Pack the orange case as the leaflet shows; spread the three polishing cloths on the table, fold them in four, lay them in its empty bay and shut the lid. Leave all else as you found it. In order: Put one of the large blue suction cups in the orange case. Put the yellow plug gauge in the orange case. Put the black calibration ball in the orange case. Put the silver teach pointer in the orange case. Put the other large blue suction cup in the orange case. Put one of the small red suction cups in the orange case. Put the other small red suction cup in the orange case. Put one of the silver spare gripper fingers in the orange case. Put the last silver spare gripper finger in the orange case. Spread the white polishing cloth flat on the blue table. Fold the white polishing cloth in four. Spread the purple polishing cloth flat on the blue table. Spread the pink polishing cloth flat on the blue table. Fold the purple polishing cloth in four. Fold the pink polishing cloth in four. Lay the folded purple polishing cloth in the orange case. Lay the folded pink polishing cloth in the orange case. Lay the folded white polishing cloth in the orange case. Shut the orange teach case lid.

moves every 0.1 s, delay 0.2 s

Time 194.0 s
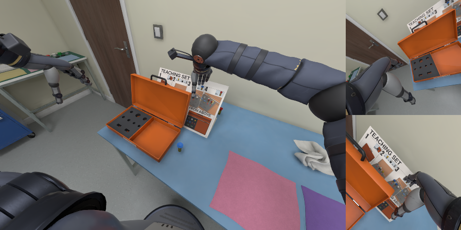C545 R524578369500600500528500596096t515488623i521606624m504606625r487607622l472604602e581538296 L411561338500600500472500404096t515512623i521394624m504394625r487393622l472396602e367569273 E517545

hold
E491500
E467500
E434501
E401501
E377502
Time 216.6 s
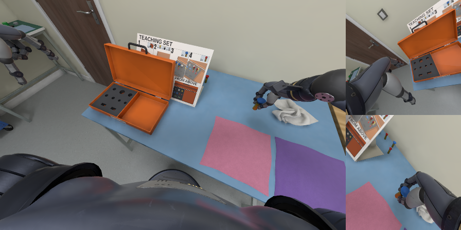C557 R588599326500600500506500600010t515532624i524557626m506556625r490543556l478542551e637551238 L397557327500600500486500401096t515512623i524395624m506394625r489460576l479461578e362565256 E509557

Ll501500498
L500501500l501499499
L501501501
L502502502500499499500
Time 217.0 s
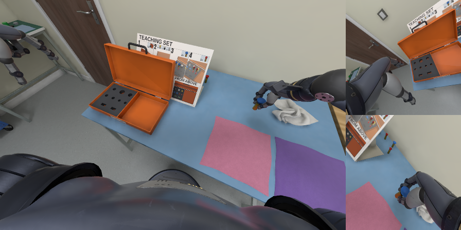C557 R588599326500600500506500600010t515532624i524557626m506556625r490543556l478542551e637551238 L397557327500600500486500401096t515512623i524395624m506394625r490460566l479461560e362565256 E509557

L503503502499499499500
L504505503499499499500e501503504
L505506504499499499500e501504505
L505506504499499499500e501504505
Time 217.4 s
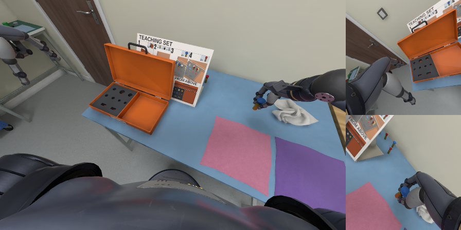C557 R588599326500600500506500600010t515532624i524557626m506556625r490543556l478542551e637551238 L398558328501600499486499401096t515512623i524395624m506394625r490459566l479461560e362565256 E509557

L506507505499498498500e501503504
R500499500 L508508505499498498500e501504504
L509509506499498498500e502504506
L510510506499498498500e502504506
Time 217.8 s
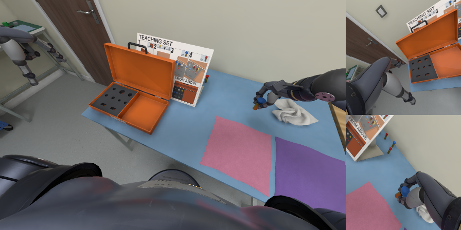C557 R588598326500600500506500600010t515532624i524557626m506556625r490543556l478542551e637551238 L400561330503600498489498401096t515512623i524395624m506394625r490459566l479461560e362566258 E509557

L511510507498498498500e502503508
L512511507498498498500e502503508
L513511508499498498500e503504509
L515512507499498498500e503504509
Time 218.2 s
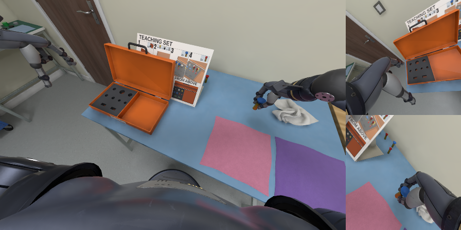C557 R588598326500600500506500600010t515532624i524557626m506556625r490543556l478542551e637551238 L405565332506600495492496400096t515512623i524395624m506394625r490459566l479461560e363568261 E509557

L516511507499498498500e503503510
L517511508498498499500e502502511
L519512508498499499500e504502514
L519512507499499499500e504502512
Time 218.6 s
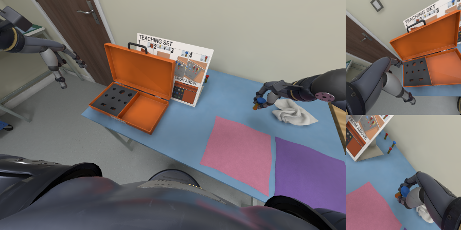C557 R588598326500600500506500600010t515532624i524557626m506556625r490543556l478542551e637551238 L412570336509599493494494400096t515512623i524395624m506394625r490459566l479461560e364569265 E509557

L520511507499498499500e504502513
L520511506
L521511506499499499500
L521511505499499500500e504498513
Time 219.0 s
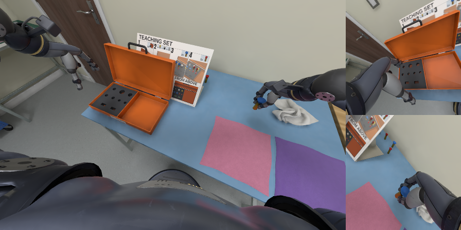C557 R588598326500600500506500600010t515532624i524557626m506556625r490543556l478542551e637551238 L420575339510599491497491400096t515512623i524395624m506394625r490459566l479461560e366569270 E509557

L520511505e504494512
L520511504500498501500e503493511
L520510503500498501500e504493512
R500500500 L518510502500498501500e504492511
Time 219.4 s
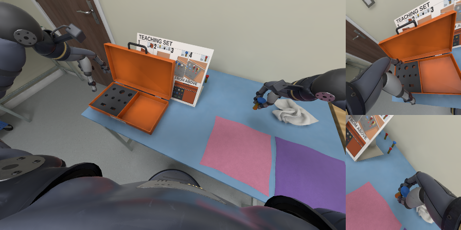C557 R588598326500600500506500600010t515532624i524557626m506556625r490543556l478542551e637551238 L428580341509599490498490401096t515512623i524395624m506394625r490459566l479461560e367568276 E509557

L517510502500499501500e503491510
L516510501500499502500e502491510
L514509501501498502500e504488510
L512509501501498503500e503488509
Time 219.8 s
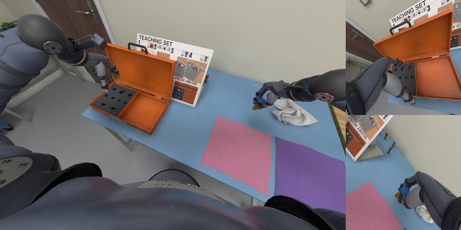C557 R588599326500600500506500600010t515532624i524557626m506556625r490543556l478542551e637551238 L436585342508599490501490401096t515512623i524395624m506394625r490459566l479461560e369565281 E509557

L511509500501498503500e502489508
L509509499501498503500e502489507
L507509499501498503500e502488506
Rt502511497i499492497m499497499 L505508499501498503500e503486506
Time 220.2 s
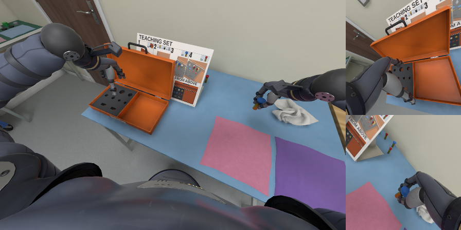C557 R588598326500600500506500600010t515532624i524557626m506556625r490543556l478542551e637551238 L441588342503600491504491400096t515512623i524395624m506394625r490459566l479461560e371560285 E509557

Re499500500 L504508499501497503500e502486504
L502507499502497503500e501487504
Re499497500 L500507499502497503500e501488502
L499507499501498503500e501487501
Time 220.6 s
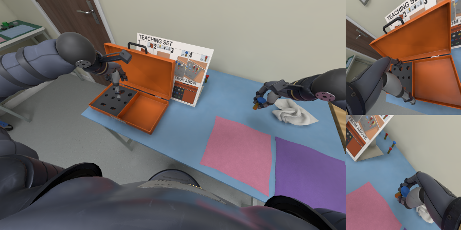C557 R588598326500600500506500600010t515532624i525557626m506556625r490543556l478542551e637551238 L443592342499600493508493401096t515512623i524395624m506394625r490459566l479461560e372554288 E509557

L498507498501498503500e501489501
L497505498501497502500e501490500
L497505499501497502500e502489501
L496505499501497502500e501489500
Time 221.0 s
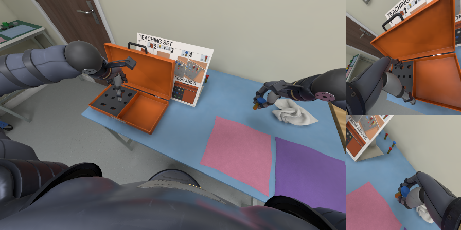C557 R588598326500600500506500600010t515532624i525557626m506556625r490543556l478542551e637551238 L442595341495600495512496401096t515512623i524395624m506394625r490459566l479461560e372549288 E509557

L495504499501497502500e502490500
L495503499501498502500e501492499
L496503499501498502500e500492499
L496503499501498501500e501493499
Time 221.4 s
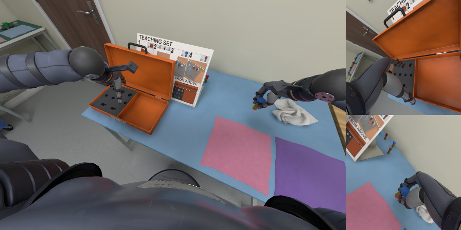C557 R588599326500600500506500600010t515532624i525557626m506556625r490543556l478542551e637551238 L440597341492600496517497401096t515512623i524395624m506394625r490459566l479461560e373545288 E509557

L496502499501498501500e499495498
L497502499501499501500e500496499
L498501499501499501500e501496500
L498501499
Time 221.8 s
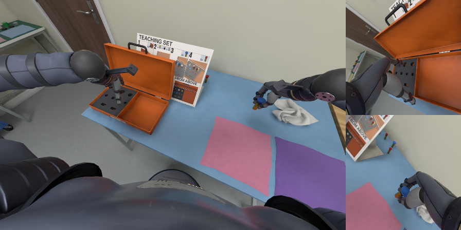C557 R588598326500600500506500600010t515532624i525557626m506556625r490543556l478542551e637551238 L439598341491600497519499402096t515512623i524395624m506394625r490459566l479461560e373542288 E509557

hold
hold
hold
B500500501
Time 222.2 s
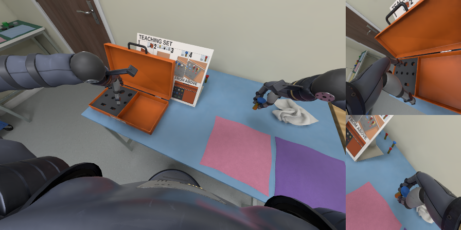C557 R588598326500600500506500600010t515532624i525557626m506556625r490543556l478542551e637551238 L438598341490599498520500402096t515512623i524395624m506394625r490459566l479461560e372541287 E509557

B499500506
B497500514
B495500523
B493500531
R499499500t503511497i497492497m501498500 L498499499 B491500538
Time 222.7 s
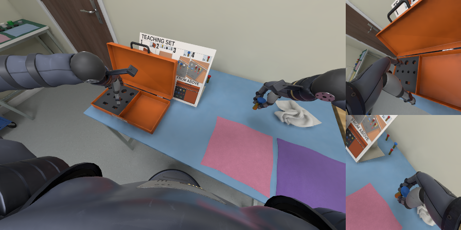C558 R588599326500600500506500600010t515532624i525557626m506556625r490543556l478542551e637551237 L438598341490599498520500402096t515512623i524395624m506394625r490459566l479461560e373541288 E509557

B489500545
R499499500 B488499552
B487499558
B486499563
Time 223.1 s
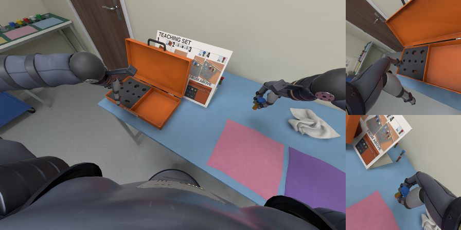C558 R588598326500600500506500600010t515531624i524557626m506556626r490543556l478542551e637551236 L438598341490599498520500402096t515512623i524395624m506394625r490459566l479461560e374542290 E509557

R499500500 B485499568
L499500499 B483499573
L499500499500499500500 B482499577
B482499580
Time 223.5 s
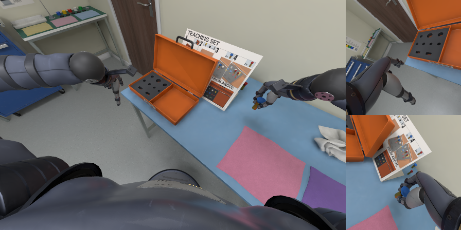C558 R587598327500600500506500600010t515531624i524557626m506556626r490543556l478542551e637551236 L438598341490599498520500402096t515512623i524395624m506394625r490459566l479461560e374542291 E509557

B481498583
B481498585
B481498585
B481498584
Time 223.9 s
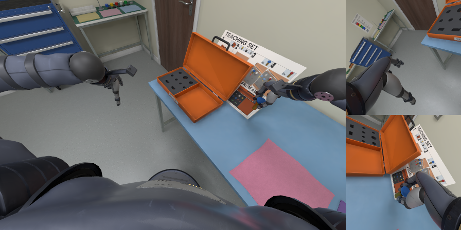C558 R587599327500600500506500600010t515531624i524557626m506556626r490543556l478542551e637551235 L438598340490599498521500402096t515512623i524395624m506394625r490459566l479461560e375542292 E509557

B480498584
R500499500 B481498582
B482498580
B482498577
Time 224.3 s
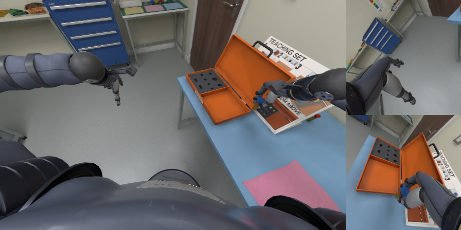C558 R587598327500600500506500600010t515531624i524557626m506556626r490543556l478542551e637551235 L438598340490599498521500402096t515512623i524395624m506394625r490459566l479461560e375542292 E509557

B483499574
B484499570
R501500499 B485499566
B486499561
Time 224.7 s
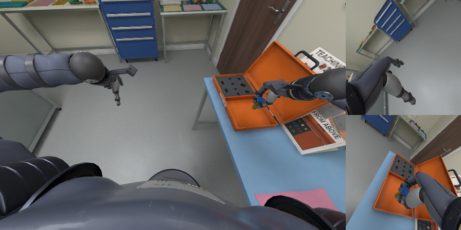C557 R587598327500600500506500600010t515531624i524557626m506556626r490543556l478542551e637551236 L438598340490600498521500402096t515512623i524395624m506394625r490459566l479461560e374542291 E509557

L501500500 B488499554
B490499547
B491499540
R501500500 B492499534
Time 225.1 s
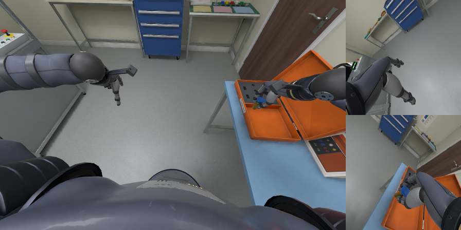C557 R587598327500600500506500600010t515531624i524557626m506556626r490543556l478542551e637551237 L438598341490600498521500402096t515512623i524395624m506394625r490459566l479461560e374542290 E509557

Rt501511497i499492497m499497498 B494499526
L501500500 B496499518
R501500499 L502500501500501500500 B498499510
hold
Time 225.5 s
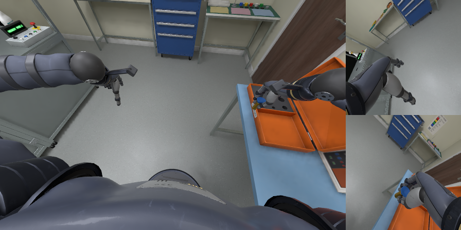C557 R587598327500600500506500600010t515531624i524557626m506555625r490543556l478542551e637551238 L438598341490600498521500402096t515512623i524395624m506394625r490459566l479461560e373542288 E509557

R501500500 B504499501
B508499500
Rm500498499 B512500501
B516500502
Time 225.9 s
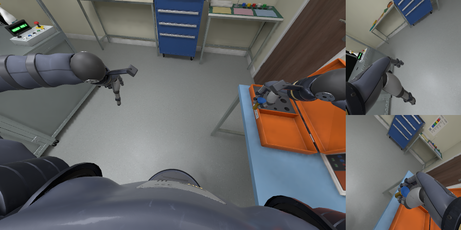C557 R588598326500600500506500600010t514532624i525557626m506555625r490543556l478542551e637551239 L438598341490600498520500402096t515512623i524395624m506394625r490459566l479461560e372542287 E509557

B521500503
B525500503
B529500504
B533500504
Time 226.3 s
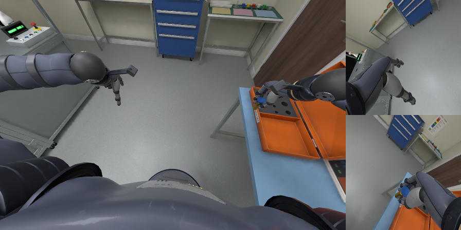C557 R588598326500600500506500600010t514532624i525557626m506556625r490543556l478542551e637551237 L438598341490600498520500402096t515512623i524395624m506394625r490459566l479461560e372542286 E509557

B537500504
B540500503
B544500503
B547500503
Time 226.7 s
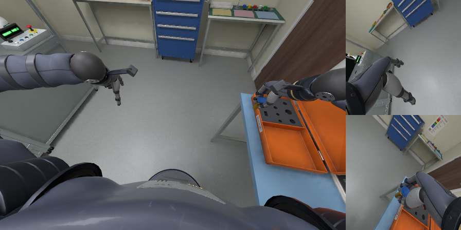C557 R588598326500600500506500600010t514532624i525557626m506556625r490543556l478542551e637551236 L438598341490599498520500402096t515512623i524395624m506394625r490459566l479461560e372542286 E509557

B551500504
B554501503
B557501503
B560501502
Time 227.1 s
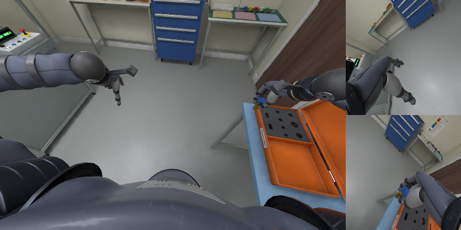C557 R588598326500600500506500600010t514532624i525557626m506556625r490543556l478542551e636551236 L438598341490599498520500402096t515512623i524395624m506394625r490459566l479461560e372542285 E509557

B563501501
B565501500
Rt503510497i498492497 B567500499
B569500499
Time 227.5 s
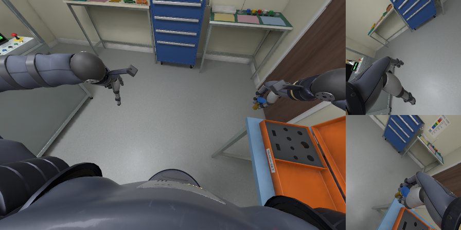C557 R588598326500600500506500600010t514532624i525557626m506556625r490543556l478542551e636551235 L438598341490599498520500402096t515512623i524395624m506394625r490459566l479461560e372542284 E509557

B572500500
B573500501
B574500500
B575500500
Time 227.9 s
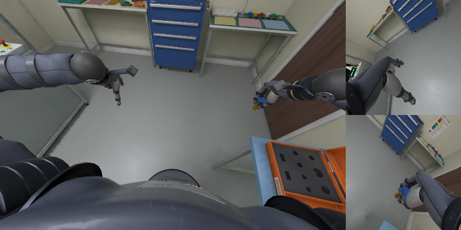C557 R588598326500600500506500600010t515531624i525557626m506555625r490543556l478542551e636551235 L438598341490599498520500402096t515512623i524395624m506394625r490459566l479461560e372542284 E509557

B576500500
B577500500
B578500500
B578500500
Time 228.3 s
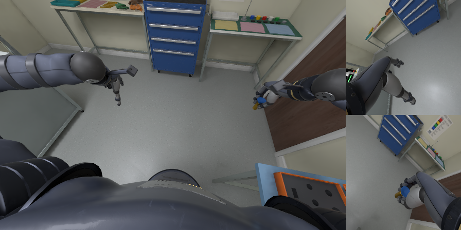C557 R588598326500600500506500600010t515531624i525557626m506555625r490543556l478542551e636551234 L438598341490599498520500402096t515512623i524395624m506394625r490459566l479461560e372542283 E509557

B577500501
B577500501
B577500500
B576500500
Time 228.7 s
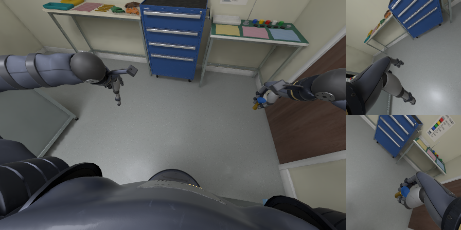C558 R588598326500600500506500600010t515531624i525557626m506555625r490543556l478542551e636551234 L438598341490599498520500402096t515512623i524395624m506394625r490459566l479461560e372541283 E509557

B574500500
B573500500
B572500500
B571501501
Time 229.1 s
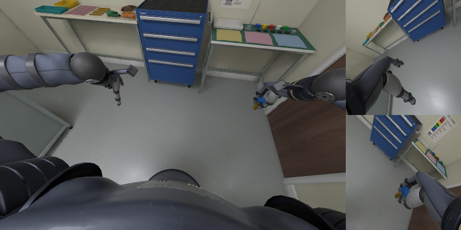C558 R588598326500600500506500600010t515531624i525557626m506555625r490543556l478542551e636551234 L438598341490599498520500402096t515512623i524395624m506394625r490459566l479461560e372541283 E509557

B568501501
B566500499
B564500497
L500499499 B561500499
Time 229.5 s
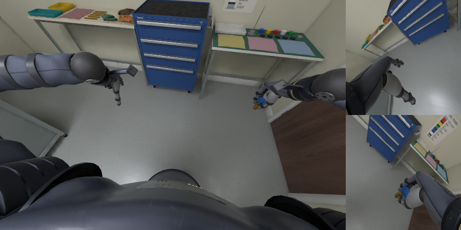C558 R588598326500600500506500600010t515531624i525557626m506555625r490543556l478542551e636551235 L438599341490599498520500402096t515512623i524395624m506394625r490459566l479461560e372541283 E509557

B558500501
B556500500
B553500500
B549500500
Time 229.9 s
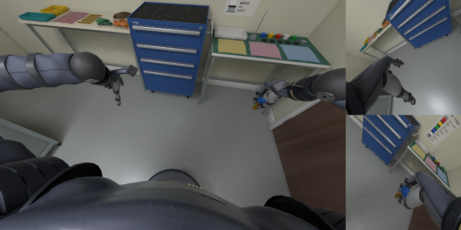C558 R588598326500600500506500600010t515531624i525557626m506555625r490543556l478542551e636551235 L438598341490599498520500402096t515512623i524395624m506394625r490459566l479461560e372541284 E509557

B545500500
B542500500
B538500500
B534500501
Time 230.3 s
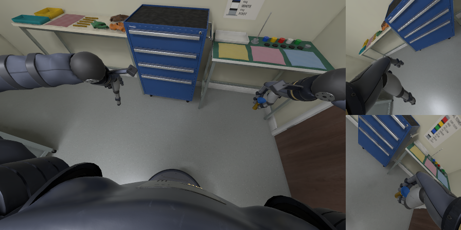C558 R588598326500600500506500600010t515531624i525557626m506555625r490543556l478542551e636551236 L438598341490599498520500402096t515512623i524395624m506394625r490459566l479461560e372541285 E509557

B531500501
B527500500
B522500500
B518500500
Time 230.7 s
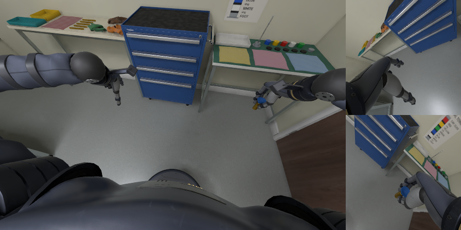C558 R588598326500600500506500600010t515531624i525557626m506555625r490543556l478542551e637551237 L438598341490599498520500402096t515512623i524395624m506394625r490459566l479461560e372541286 E509557

B514500500
B510500500
B505500500
B502500499
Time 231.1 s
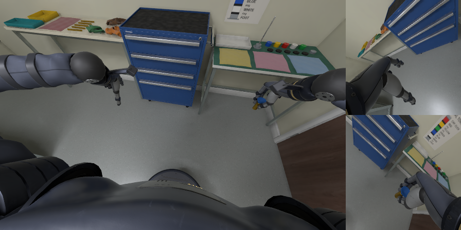C558 R588598326500600500506500600010t515531624i525557626m506555625r490543556l478542551e637551238 L438598341490599498520500402096t515512623i524395624m506394625r490459566l479461560e372541287 E509557

B501500496
B502500492
B504500487
B506500483
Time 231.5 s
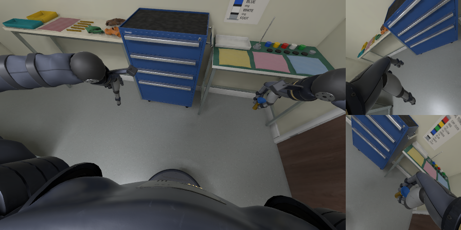C557 R588598326500600500506500600010t515531624i525557626m506555625r490543556l478542551e637551239 L438598341490600498520500402096t515512623i524395624m506394625r490459566l479461560e372542287 E509557

B507500479
R501500500 B508500476
B509500471
L501500500 B511500467
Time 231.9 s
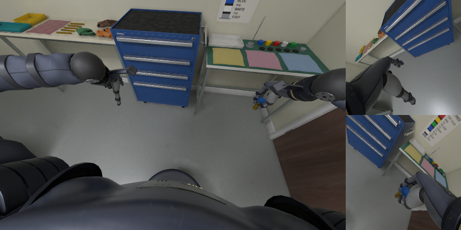C558 R588598326500600500506500600010t515531624i525557626m506555625r490543556l478542551e637551239 L438598341490599498520500402096t515512623i524395624m506394625r490459566l479461560e372542286 E509557

B513500463
B514500459
B515500455
R500500499500501500500 B516500451
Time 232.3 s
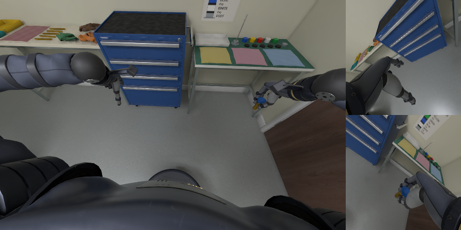C557 R588598326500600500506500600010t515531624i525557626m506555625r490543556l478542551e636551240 L438598341490599498520500402096t515512623i524395624m506394625r490459566l479461560e372541285 E509557

B517499448
R501500499 B518499444
B520499442
B521499439
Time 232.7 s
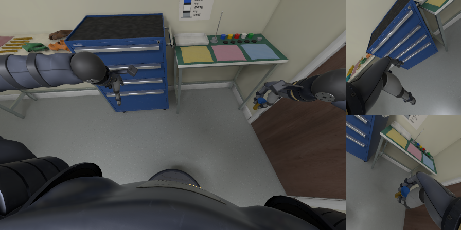C557 R588598326500600500507500600010t515531624i525557626m506555625r490543556l478542551e636551240 L438598341490600498520500402096t515512623i524395624m506394625r490459566l479461560e371541284 E509557

B522499435
L501500500 B523499432
B524499429
B525498426
